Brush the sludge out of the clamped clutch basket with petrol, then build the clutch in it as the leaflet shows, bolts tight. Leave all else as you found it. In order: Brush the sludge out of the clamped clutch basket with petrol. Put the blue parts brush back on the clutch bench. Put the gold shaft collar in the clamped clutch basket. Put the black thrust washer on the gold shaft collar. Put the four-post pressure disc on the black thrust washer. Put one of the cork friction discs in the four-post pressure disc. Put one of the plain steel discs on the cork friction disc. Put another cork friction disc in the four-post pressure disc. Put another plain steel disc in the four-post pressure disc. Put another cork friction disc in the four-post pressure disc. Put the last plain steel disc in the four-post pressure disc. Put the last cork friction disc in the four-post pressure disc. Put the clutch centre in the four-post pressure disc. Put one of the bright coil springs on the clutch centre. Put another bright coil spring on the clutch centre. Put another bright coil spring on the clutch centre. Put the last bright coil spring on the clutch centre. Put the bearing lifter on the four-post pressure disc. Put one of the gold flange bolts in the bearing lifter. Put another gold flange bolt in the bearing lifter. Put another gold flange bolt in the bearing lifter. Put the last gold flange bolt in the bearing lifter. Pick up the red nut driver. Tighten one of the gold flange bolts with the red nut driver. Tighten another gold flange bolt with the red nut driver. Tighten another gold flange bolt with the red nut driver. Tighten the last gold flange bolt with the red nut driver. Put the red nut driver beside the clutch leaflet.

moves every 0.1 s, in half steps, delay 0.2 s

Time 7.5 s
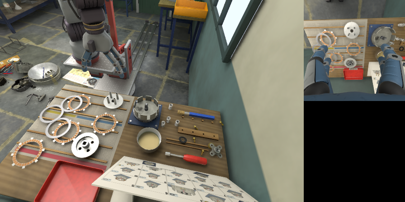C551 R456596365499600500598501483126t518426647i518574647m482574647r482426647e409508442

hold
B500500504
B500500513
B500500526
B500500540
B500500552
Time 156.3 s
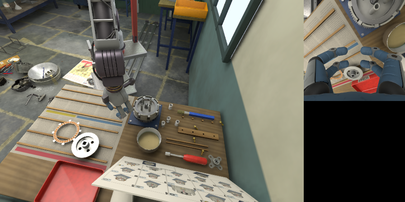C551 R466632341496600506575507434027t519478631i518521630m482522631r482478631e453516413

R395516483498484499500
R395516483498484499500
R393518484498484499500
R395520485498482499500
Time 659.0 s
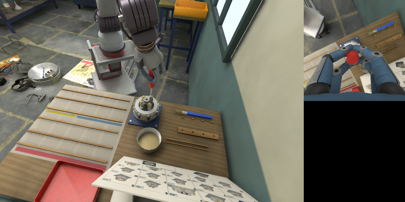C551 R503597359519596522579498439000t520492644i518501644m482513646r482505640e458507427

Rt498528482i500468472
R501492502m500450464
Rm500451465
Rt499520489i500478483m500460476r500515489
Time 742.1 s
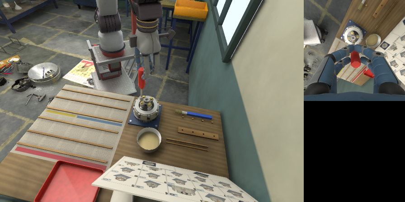C551 R498587354502600499538499408000t519494646i518507646m482522647r482482646e457503436

R533524434499520484500
R531526437498520486500
R531532437500518487500
R531532437500518485500
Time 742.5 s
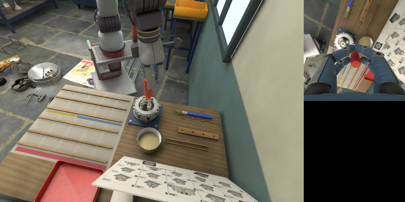C551 R504589341513599498523495403000t519494646i518507646m482522647r482482646e459508427

R531536437500518485500
R530534439500516487500
R530538439502516487500
R529540442502516485500
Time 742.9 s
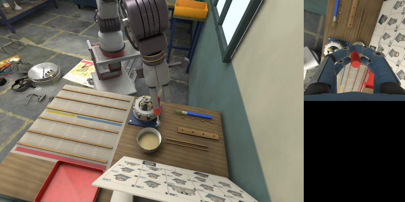C551 R510595329522598496510494401000t519494646i518507646m482522647r482482646e463517415

R529542442502518485500
R527544444502518485500
R527550448504518484500
R524552455504518484500i500497498
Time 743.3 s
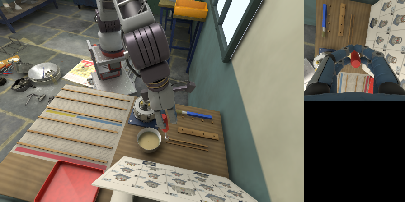C551 R518605314532595495496496400000t519494646i518507646m482522647r482482646e465528404

R526552469503514489500
R533544484500508494500i500497499
R553528489499502496500
R569514488
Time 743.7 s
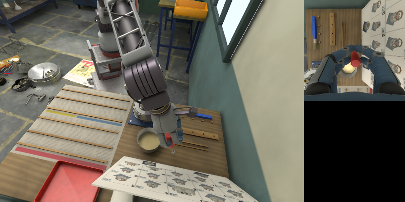C551 R524616305540591493483500401000t519494646i518507646m482522647r482482646e467539396

R576510488499500496500
R576514488500500492500
R573522487499500490500
R574530489497500490500
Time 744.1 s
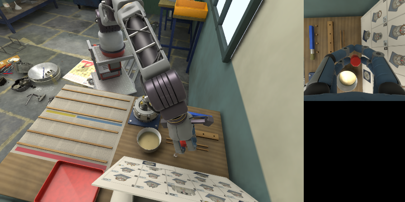C551 R537620302543590492482500402000t519494646i518507646m482522647r482483646e474549392

R570534490497500490500
R566540489499500490500
R555550490499500488500
R541560492496500487500
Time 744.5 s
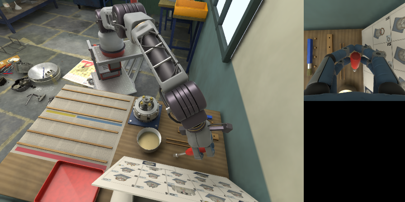C551 R553625299548587491482500402000t519494646i518507646m482522647r482483646e481563389

R524568495497500490500
R510572497498500494500
R498570499
R490558501t500503499
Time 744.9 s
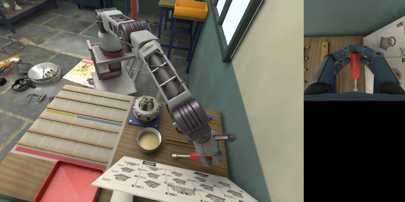C551 R563638297555583490482500402000t519494646i518507646m482522647r482483646e485575387

R486546502
R484532503
R488516501
R496504501
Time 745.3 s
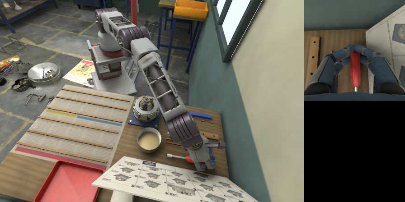C551 R561651297556582490482500402000t519494646i518507646m482522647r482483646e484578386

hold
hold
hold
Rt500502499
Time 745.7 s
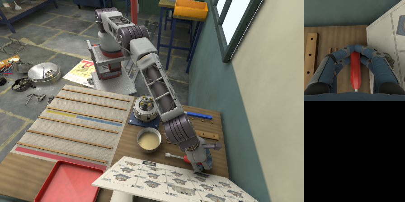C551 R560653298556582489482500402000t519494646i518507646m482522647r482483646e484577386

Rt500497500i500502499m500496498r500502499
Rt500487501i500512501m500500499r500497500
Rt500481501i500518501m500502500r500493501
Rm500503500r500493500
Ri500510500
hold
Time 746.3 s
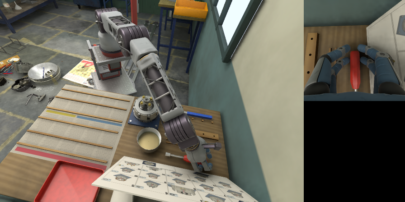C551 R560653298556582489482500402023t519480647i518519647m482523646r482478647e484577386

Ri500501500r500499500
R500498500
R500486500
R498470501
R492458502
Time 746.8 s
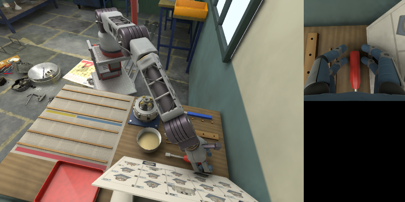C551 R560653298556582489482500402035t519475647i518525647m482525646r482475646e484577386

R486456502
R484460501
R486470502
R492482502
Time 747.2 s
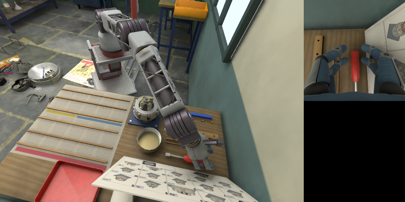C551 R559645298556582489482500402035t519475647i518525647m482525646r482475646e483571387

R498492501
hold
R500500500
hold
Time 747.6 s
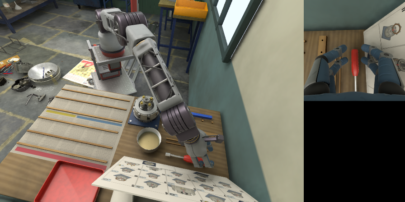C551 R557640298556582489482500402035t519475647i518525647m482525646r482475646e481567387

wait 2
R498480509t500497500i500504500m500503500r500497500
R496458516t500493500i500507500m500507500r500493500
R495440520t500490500i500510500m500510500r500490500
R494440523
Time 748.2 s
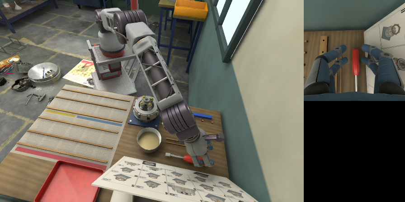C551 R556639299556582490482500402035t519474647i518525647m482526646r482474646e481565388

R495434526
R495438524
R495448520
R496460516
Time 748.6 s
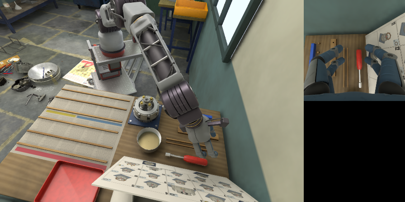C551 R555624305556582489482500402054t519465647i518535647m482535646r482465646e479552393

R496476509
R499488502
hold
hold
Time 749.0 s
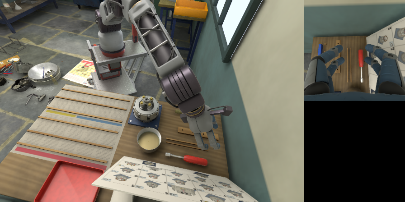C551 R554617308556582489482500402055t519464647i518535647m482535646r482465646e478545396

hold
hold
hold
hold
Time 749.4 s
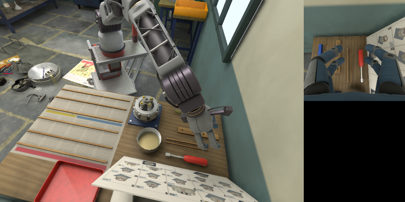C551 R555617308556582489482500402055t519464647i518535647m482535646r482465646e478545396

hold
hold
hold
hold
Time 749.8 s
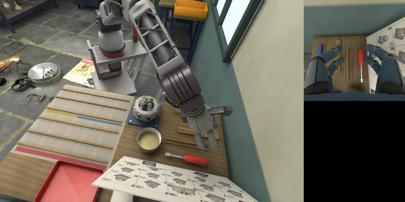C551 R555617308556582489482500402055t519464647i518535647m482535646r482465646e478545396

done
